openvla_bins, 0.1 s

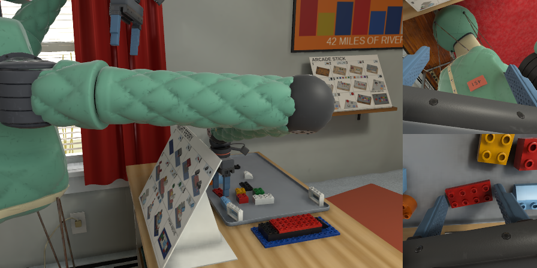R 66 188 1241, 1 96 27, 41 24 -88, 68. L -204 -235 966, -7 100 2, -22 1 -98, 110. Base. Camera 1336, -2 -96 -27

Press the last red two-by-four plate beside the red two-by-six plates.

128 128 128 128 128 128 64 128 128 128 128 128 128 255 128 128 128
